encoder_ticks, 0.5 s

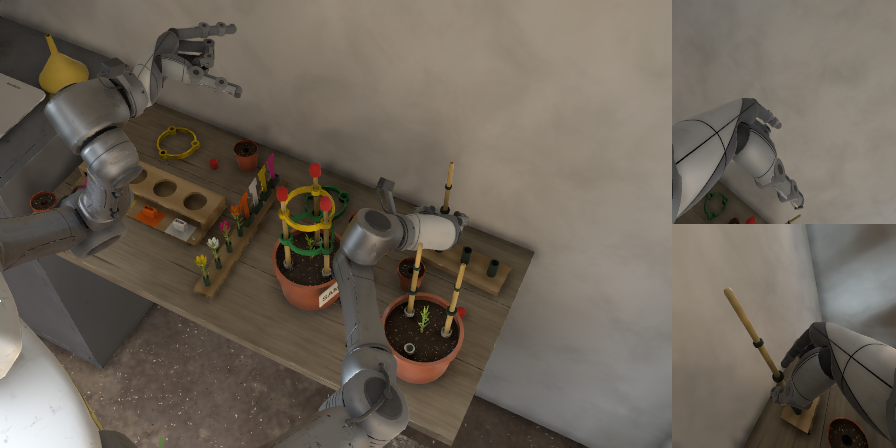R joints 53 13 -62 56 -11 -64 156, 872 -86 918, 72 36 -59, 44 -90 0, 20, tips 14 25 134, 16 76 135, 7 47 80, -11 43 71. L joints 38 21 -12 145 -4 -99 111, 597 159 1331, 78 -60 -18, -62 -79 -5, 73, tips 9 10 133, 17 -112 134, 7 -47 80, -11 -44 71. Torso joints 783. Base. Camera 92 -529 2041, 44 41 -80, 69 -73 0
2656,2198,1343,2684,1925,1321,3819,20,14,25,134,16,76,135,7,47,80,-11,43,71,2483,2289,1912,3703,2006,922,3308,73,9,10,133,17,-112,134,7,-47,80,-11,-44,71,783,0,0,2048

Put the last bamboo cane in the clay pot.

2660,2192,1342,2670,1925,1327,3821,12,16,31,134,17,69,135,7,47,80,-11,43,71,2482,2289,1912,3704,2006,923,3308,74,9,10,133,17,-113,135,7,-47,80,-11,-44,71,783,0,0,2048
